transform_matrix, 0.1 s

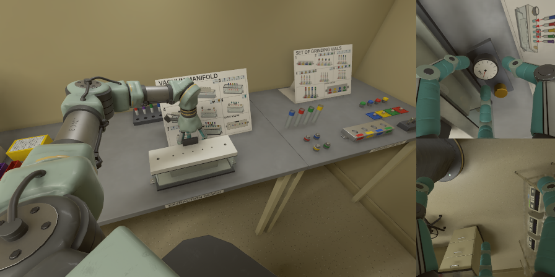R 333 -430 442, 0 0 -100, 14 -99 0, 142, tips 0 -84 145, 73 42 146, -72 42 146. L 512 431 67, 0 0 -100, 57 82 0, 54, tips 0 35 146, 30 -17 147, -30 -17 147. Base. Head 35 42. Camera 93 48 609, 60 43 -68, 58 -82 0
right matrix: 0.990 0.143 0.005 0.333 0.143 -0.990 -0.002 -0.430 0.004 0.002 -1.000 0.442; gripper: 0.142; thumb: 0.000 -0.084 0.145; index: 0.073 0.042 0.146; middle: -0.072 0.042 0.146
left matrix: -0.820 0.573 -0.001 0.512 0.573 0.820 -0.003 0.431 -0.001 -0.004 -1.000 0.067; gripper: 0.054; thumb: 0.000 0.035 0.146; index: 0.030 -0.017 0.147; middle: -0.030 -0.017 0.147
base: 0.000 0.000 0.000
head: 0.615 0.740

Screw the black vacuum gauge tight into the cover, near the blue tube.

right matrix: 0.990 0.143 0.004 0.333 0.143 -0.990 -0.001 -0.430 0.003 0.001 -1.000 0.442; index: 0.073 0.042 0.145; middle: -0.072 0.041 0.146
left matrix: -0.811 0.585 -0.001 0.512 0.585 0.811 -0.003 0.430 -0.001 -0.004 -1.000 0.051; thumb: 0.000 0.034 0.146; index: 0.030 -0.017 0.146; middle: -0.030 -0.018 0.147
head: 0.616 0.740
